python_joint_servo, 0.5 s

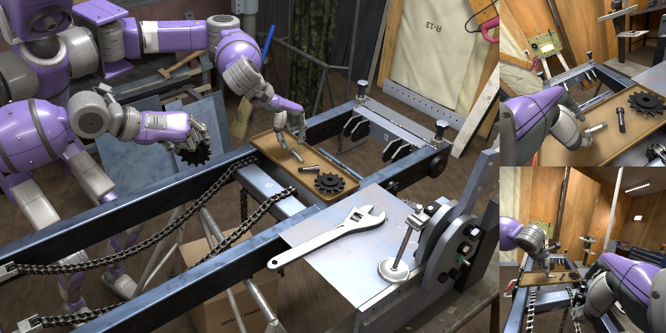R joints 135 41 -86 103 -88 37 -148, 570 37 977, 0 51 -86, 74 58 34, 35, tips 15 13 124, 15 81 125, 7 45 63, -10 43 56. L joints 121 57 -82 102 48 -96 116, 615 334 843, 26 -10 -96, -34 -94 0, 15, tips 16 -26 124, 15 -69 126, 6 -43 74, -10 -40 66. Torso joints 256. Base. Camera 1203 -507 1555, -52 60 -61, 76 65 -1
right.servo_j([2.351, 0.708, -1.497, 1.800, -1.528, 0.643, -2.578])
right.gripper.move(0.035)
right.move_thumb(0.015, 0.013, 0.124)
right.move_index(0.015, 0.081, 0.125)
right.move_middle(0.007, 0.045, 0.063)
right.move_ring(-0.010, 0.043, 0.056)
left.servo_j([2.118, 0.997, -1.434, 1.772, 0.838, -1.669, 2.027])
left.gripper.move(0.015)
left.move_thumb(0.016, -0.026, 0.124)
left.move_index(0.015, -0.069, 0.126)
left.move_middle(0.006, -0.043, 0.074)
left.move_ring(-0.010, -0.040, 0.066)
torso.move(0.256)
base.move(0.000, 0.000, 0.000)

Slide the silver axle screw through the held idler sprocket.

right.servo_j([2.352, 0.709, -1.496, 1.800, -1.527, 0.644, -2.578])
right.gripper.move(0.020)
right.move_thumb(0.019, 0.035, 0.120)
right.move_index(0.016, 0.062, 0.123)
left.servo_j([2.071, 0.992, -1.446, 1.770, 0.797, -1.642, 2.064])
left.move_thumb(0.016, -0.025, 0.124)
left.move_index(0.015, -0.068, 0.126)
